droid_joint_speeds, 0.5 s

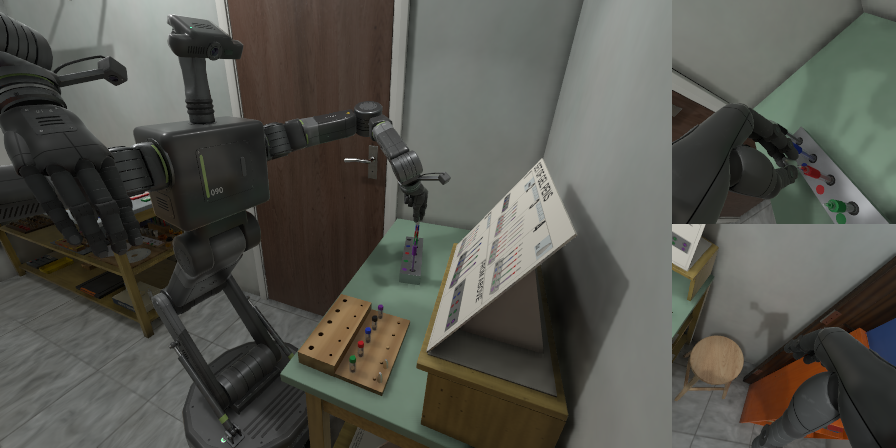R joints 108 79 -62 118 -90 99 -143, 370 -362 436, 0 0 -100, 100 0 0, 96, tips 15 -12 123, 21 106 124, 4 106 125, -13 107 122, -28 104 102. L joints 111 58 -124 102 71 -100 140, 434 435 176, 0 3 -100, 13 -99 -3, 3, tips 14 -37 124, 24 -55 126, 7 -55 125, -10 -41 61, -21 -40 55. Torso joints 296. Base. Camera 797 -464 589, -56 72 -42, 79 61 -2

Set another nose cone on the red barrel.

[0.00, 0.00, 0.00, 0.00, 0.00, 0.00, 0.00, 0.00, 0.000, 0.000, 0.000, 0.000, 0.000, 0.000, 0.000, 0.000, 0.000, 0.000, 0.000, 0.000, 0.000, 0.000, 0.000, -0.07, -0.02, -0.01, -0.03, -0.03, 0.06, 0.03, 1.00, 0.002, -0.004, -0.001, 0.000, 0.003, -0.003, -0.002, 0.004, -0.001, -0.002, -0.002, -0.005, -0.001, -0.002, -0.004, 0.000, 0.000, 0.000, 0.000]
